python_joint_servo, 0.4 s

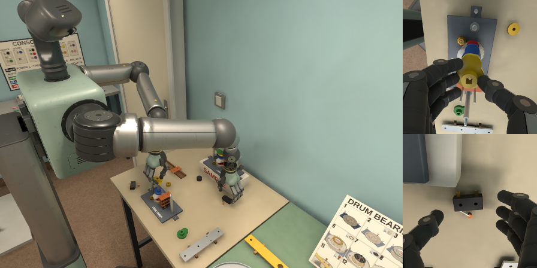R joints 80 19 -123 63 -53 7 -141, 596 -201 53, 0 0 -100, 16 -99 0, 73, tips 0 -46 145, 23 45 147, 0 44 147, -23 45 146. L joints 87 8 -115 114 -67 -11 14, 337 7 149, -5 0 -100, 100 1 -5, 23, tips 0 19 144, 23 -18 146, 0 -22 147, -23 -18 145. Torso joints 939. Base. Camera -56 -811 939, 53 66 -53, 78 -62 0
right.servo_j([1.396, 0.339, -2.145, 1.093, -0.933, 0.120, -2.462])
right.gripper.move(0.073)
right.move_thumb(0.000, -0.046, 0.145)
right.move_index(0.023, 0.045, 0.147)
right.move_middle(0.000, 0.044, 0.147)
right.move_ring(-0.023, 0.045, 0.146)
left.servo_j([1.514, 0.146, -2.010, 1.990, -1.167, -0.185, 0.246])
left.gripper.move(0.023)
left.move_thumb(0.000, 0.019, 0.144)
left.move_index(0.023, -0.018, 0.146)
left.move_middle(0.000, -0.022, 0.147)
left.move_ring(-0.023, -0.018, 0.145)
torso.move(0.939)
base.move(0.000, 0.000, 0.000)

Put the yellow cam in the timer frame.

right.move_middle(0.000, 0.045, 0.147)
left.servo_j([1.495, 0.144, -2.024, 1.971, -1.154, -0.201, 0.230])
left.gripper.move(0.008)
left.move_thumb(0.000, 0.015, 0.142)
left.move_middle(0.000, -0.016, 0.145)
left.move_ring(-0.023, -0.019, 0.145)
